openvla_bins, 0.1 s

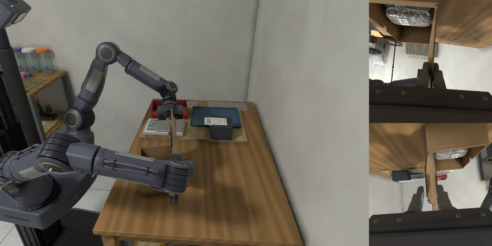R -29 139 923, -2 -2 100, -100 1 -2, 26. L -54 34 1113, 9 83 -55, 100 -5 8, 7. Base. Camera 741, 0 -88 -48

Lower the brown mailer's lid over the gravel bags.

131 135 116 128 137 134 82 128 128 128 128 128 128 0 128 128 128
